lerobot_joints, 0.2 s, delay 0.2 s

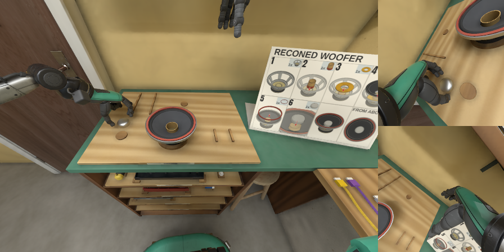R joints 124 40 -73 89 -101 97 -134, 566 -159 326, 0 0 -100, 100 0 0, 96, tips 15 -12 123, 21 106 124, 4 106 125, -13 107 122, -28 104 102. L joints 92 63 -80 102 90 -56 -6, 560 205 44, -1 0 -100, -72 69 1, 59, tips 15 -10 124, 23 -84 125, 6 -84 125, -10 -41 66, -22 -39 60. Torso joints 191. Camera 170 -10 378, 69 -9 -72, -11 -99 2
{"right_j1.pos": 123.6, "right_j2.pos": 40.3, "right_j3.pos": -73.1, "right_j4.pos": 88.5, "right_j5.pos": -101.1, "right_j6.pos": 97.0, "right_j7.pos": -134.1, "right_grip.pos": 100, "right_thumb_x.pos": 14.9, "right_thumb_y.pos": -12.0, "right_thumb_z.pos": 123.1, "right_index_x.pos": 21.1, "right_index_y.pos": 105.6, "right_index_z.pos": 124.2, "right_middle_x.pos": 3.9, "right_middle_y.pos": 106.3, "right_middle_z.pos": 125.3, "right_ring_x.pos": -12.6, "right_ring_y.pos": 106.7, "right_ring_z.pos": 121.6, "right_little_x.pos": -28.2, "right_little_y.pos": 104.3, "right_little_z.pos": 102.2, "left_j1.pos": 92.4, "left_j2.pos": 63.2, "left_j3.pos": -80.3, "left_j4.pos": 102.2, "left_j5.pos": 90.4, "left_j6.pos": -56.4, "left_j7.pos": -6.0, "left_grip.pos": 61, "left_thumb_x.pos": 14.9, "left_thumb_y.pos": -10.2, "left_thumb_z.pos": 124.3, "left_index_x.pos": 23.5, "left_index_y.pos": -83.7, "left_index_z.pos": 125.3, "left_middle_x.pos": 6.1, "left_middle_y.pos": -84.0, "left_middle_z.pos": 125.1, "left_ring_x.pos": -9.6, "left_ring_y.pos": -40.5, "left_ring_z.pos": 66.2, "left_little_x.pos": -21.5, "left_little_y.pos": -39.0, "left_little_z.pos": 59.9, "t1.pos": 191.4}

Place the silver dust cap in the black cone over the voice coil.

{"right_j1.pos": 123.6, "right_j2.pos": 40.3, "right_j3.pos": -73.1, "right_j4.pos": 88.5, "right_j5.pos": -101.1, "right_j6.pos": 97.0, "right_j7.pos": -134.1, "right_grip.pos": 100, "right_thumb_x.pos": 14.9, "right_thumb_y.pos": -12.0, "right_thumb_z.pos": 123.1, "right_index_x.pos": 21.1, "right_index_y.pos": 105.6, "right_index_z.pos": 124.3, "right_middle_x.pos": 3.9, "right_middle_y.pos": 106.3, "right_middle_z.pos": 125.3, "right_ring_x.pos": -12.6, "right_ring_y.pos": 106.7, "right_ring_z.pos": 121.6, "right_little_x.pos": -28.2, "right_little_y.pos": 104.3, "right_little_z.pos": 102.2, "left_j1.pos": 90.6, "left_j2.pos": 62.9, "left_j3.pos": -80.8, "left_j4.pos": 101.8, "left_j5.pos": 89.2, "left_j6.pos": -54.5, "left_j7.pos": -6.2, "left_grip.pos": 61, "left_thumb_x.pos": 15.0, "left_thumb_y.pos": -9.7, "left_thumb_z.pos": 124.3, "left_index_x.pos": 23.5, "left_index_y.pos": -83.5, "left_index_z.pos": 125.3, "left_middle_x.pos": 6.1, "left_middle_y.pos": -84.4, "left_middle_z.pos": 125.0, "left_ring_x.pos": -9.6, "left_ring_y.pos": -40.7, "left_ring_z.pos": 66.2, "left_little_x.pos": -21.4, "left_little_y.pos": -39.0, "left_little_z.pos": 59.9, "t1.pos": 191.4}
